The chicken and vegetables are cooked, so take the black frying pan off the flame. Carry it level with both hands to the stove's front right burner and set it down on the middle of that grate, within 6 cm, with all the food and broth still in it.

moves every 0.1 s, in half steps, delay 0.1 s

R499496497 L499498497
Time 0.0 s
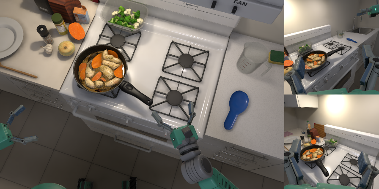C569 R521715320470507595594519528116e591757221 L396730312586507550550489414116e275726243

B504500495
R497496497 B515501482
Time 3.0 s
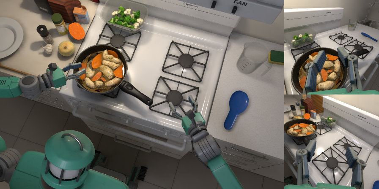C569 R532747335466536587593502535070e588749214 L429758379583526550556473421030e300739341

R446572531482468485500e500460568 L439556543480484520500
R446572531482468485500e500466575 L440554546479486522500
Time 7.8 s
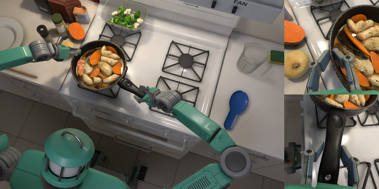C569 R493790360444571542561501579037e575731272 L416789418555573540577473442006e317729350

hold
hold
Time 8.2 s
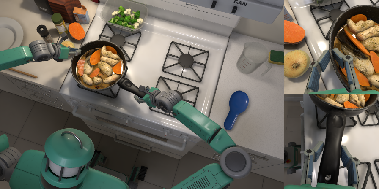C569 R493790360444571542561501579037e575731272 L416789417555573540577473442006e317729350

R510484491 L505484491
R525480486 L520478486
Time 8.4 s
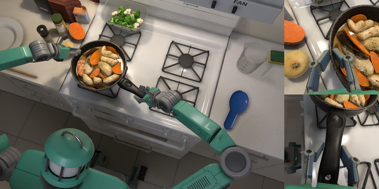C569 R493790360444571542561501579037e575731272 L416789417555573540577473442006e317729350

R541476481 L537474482
R564476473 L559472473
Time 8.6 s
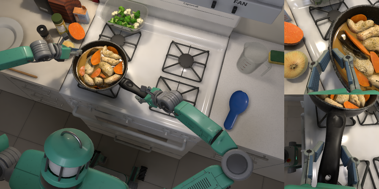C569 R495789359444571542561501579037e576731270 L418788416555573540577473443006e318728350

R581476467 L577472467e558480522
R597480460 L592474460
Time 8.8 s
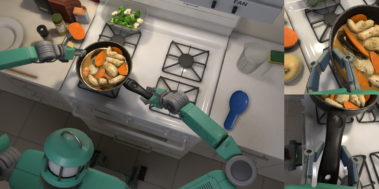C569 R502787357444571542560500580037e579733265 L425786414555573540577473443006e322725351

R604484456 L599478458
R606490457 L602484457
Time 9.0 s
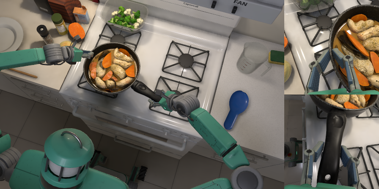C569 R512786353443571542560501580037e583737257 L435785410555573540577473443006e329722353

R608492457 L602488457
R605492459 L601490459
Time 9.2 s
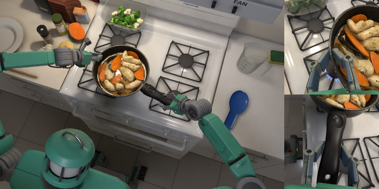C569 R523785349443571542560501580037e586740249 L446784406555573540577473443006e338719355

R604492458 L599490458
R604492458 L599490458
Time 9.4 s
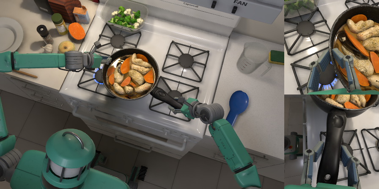C569 R534785345443571542560501580037e588744241 L458784402555573540577473443006e347717356

R604492458 L597492458
R601492459 L597492460
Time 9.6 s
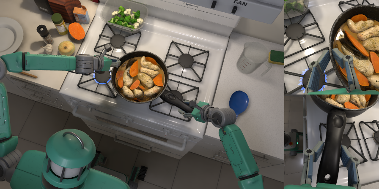C569 R546786340443571542560501580037e589747234 L469784398555573540577473443006e358715357

R601494459 L596492461
R600500461 L594498461
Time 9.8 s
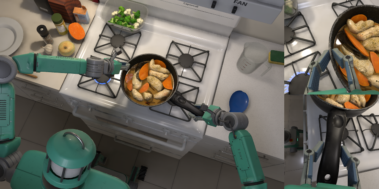C569 R557786336443570542560501580037e590749229 L480784394555573540577473442006e368715357

R598506460 L594506461
R591514462 L587512462
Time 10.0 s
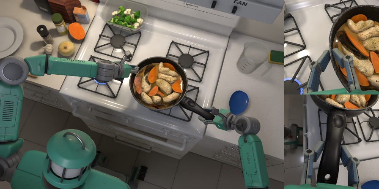C569 R567787332443570542560501580037e590751225 L491785390555573540577473443006e378716356

R581518467 L577518467
R561522474 L557520473504502500500
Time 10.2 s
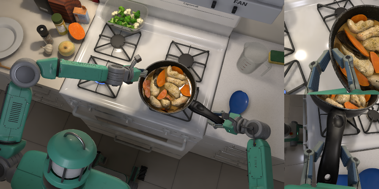C569 R577789329443570542560501580037e590753222 L500788386555574540577473443006e388718354

R542522480 L538524480
R522522487501504498500 L518522487
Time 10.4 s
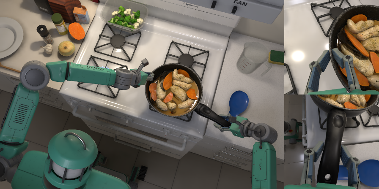C569 R584793326443570542560500580037e590754221 L507791383555573540578474443006e395720353

R507522492 L502522494
R499520497 L495520496
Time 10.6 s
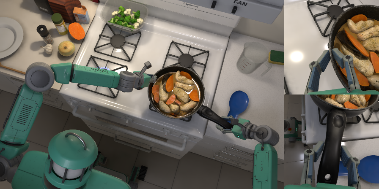C569 R586796325443571542560500580037e590755221 L509795383555573540577474442006e399723352

R497514497 L493516497
R497506497 L493508497
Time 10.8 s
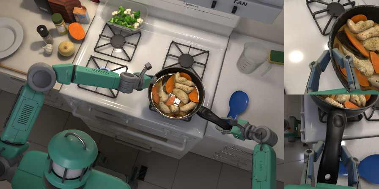C569 R586799325444571542560500580037e590755221 L509798383555573540577474442006e400724353

R497502497 L493502495
L493500495
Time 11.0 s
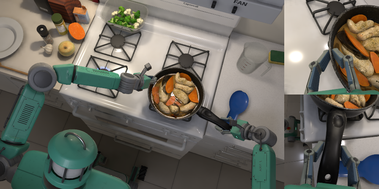C569 R586800325444571543560500580037e590755221 L509799383555573540577473442006e400725353

hold
hold
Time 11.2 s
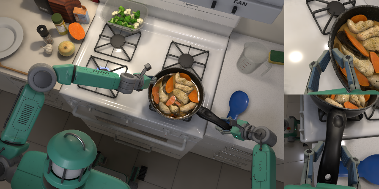C569 R586800325443570543560500580037e590755221 L509799383555573540577473442006e400725353

R497502497500502500533 L494502498502502501523
hold
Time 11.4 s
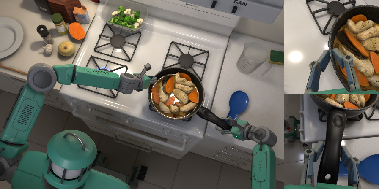C569 R586800325443570543560500580037e590755221 L509799383556573540577473442006e400726353

hold
L494502498503502503500
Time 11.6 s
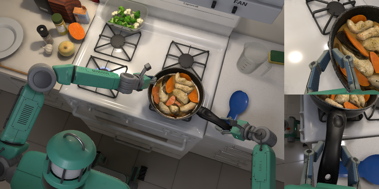C569 R586800325443570543560500580040e590755221 L509799383556572540577473442006e400726353

R496496499
hold
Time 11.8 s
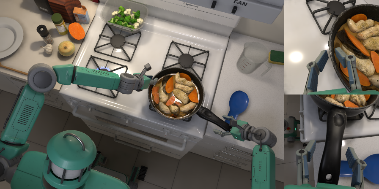C569 R586801325443570543561500579070e590756221 L509799383555573540577474441029e400726353

hold
hold
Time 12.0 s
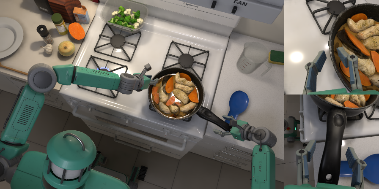C569 R586801325444570543561500579070e590755221 L509799383555573541577475441030e400726353

R500492496 L493492495
R505486493 L488486491
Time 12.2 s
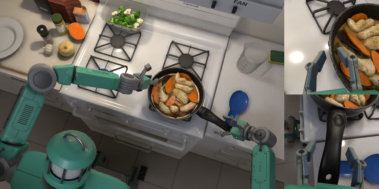C569 R586801325444570543561500579070e590755221 L509800383555573541577475441030e400726353

R515470482 L477470481
R523454472 L466454472
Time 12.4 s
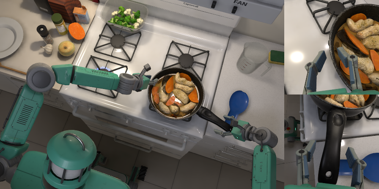C569 R587799324444570543561500579070e590755220 L508798382555573541577475441030e400725353

R528440461 L458440463
R528434455 L455434455
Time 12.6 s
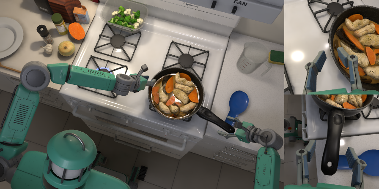C569 R590794321444570543561500579070e590755219 L504793379555573541577475441030e396720352

R523430451 L456432451
R519430449 L458430452
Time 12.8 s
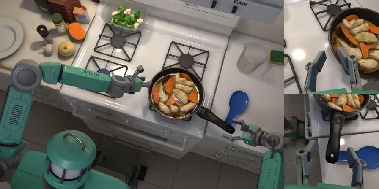C569 R594788316444570544561500579070e589756216 L500786374555573541577475441030e391715351

R513432449 L463434452
R507438453 L468440454
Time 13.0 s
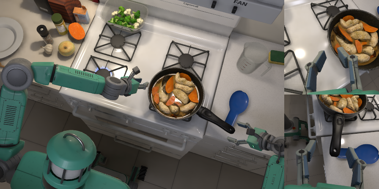C569 R596779310444570544561500579070e588756211 L495777368555572541577475441030e385707348

R502456467 L476458467
R501474481 L486474482
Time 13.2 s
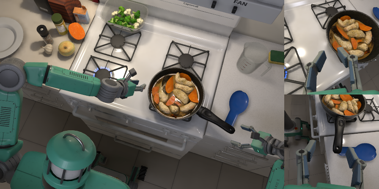C569 R597774306444570544561500579070e588757210 L492772364555572541577475441030e382703346

L494490493
hold
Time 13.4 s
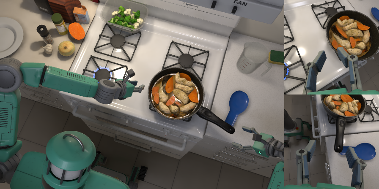C569 R597773305444570544561500579070e588757209 L492771363555573541577475441030e381703346

hold
hold
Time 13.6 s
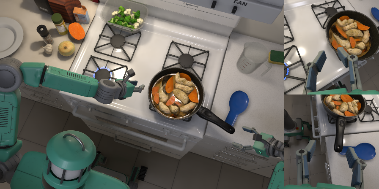C569 R597773305444570543561500579070e588757209 L492771363555573541577475441030e381703346

hold
hold
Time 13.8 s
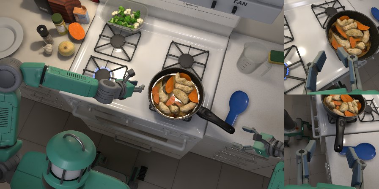C569 R597773305444570543561500579070e588757209 L492771363555573541577475441030e381703346

R494496500
L494498500
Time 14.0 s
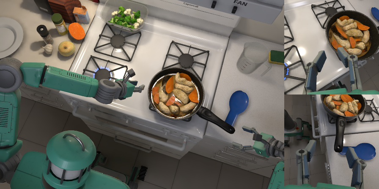C569 R597773305444570543561500579070e588757209 L492771363555573541577475441030e381703346

R494494500
hold
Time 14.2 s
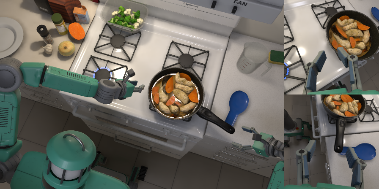C569 R597773305444570543561500579070e588757209 L492771363555573541577475441030e381703346

L496496499
hold
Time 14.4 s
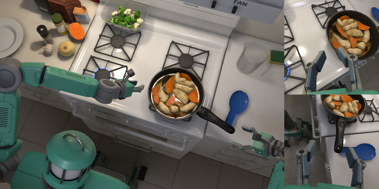C569 R596773305444570543561500579070e588757209 L491771363555573541577475441030e381703346

hold
hold
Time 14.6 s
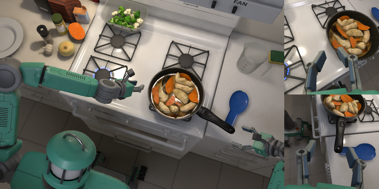C569 R596773305444570543561500579070e588757209 L491771363555573541577475441030e381703346

hold
hold
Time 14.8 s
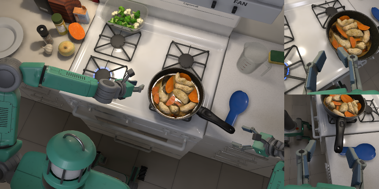C569 R596773305444570543561500579070e588757209 L491771363555573541577475441030e381703346

hold
hold
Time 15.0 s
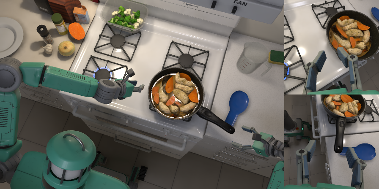C569 R596773305444570543561500579070e588757209 L491771363555573541577475441030e381703346

done
